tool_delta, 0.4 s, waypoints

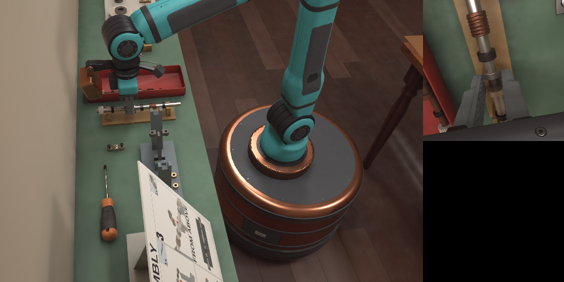R -163 796 805, 1 100 0, 20 0 -98, 20. Camera 1684, 6 75 66, 100 -8 0

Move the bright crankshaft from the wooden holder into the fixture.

R504512403500500512480
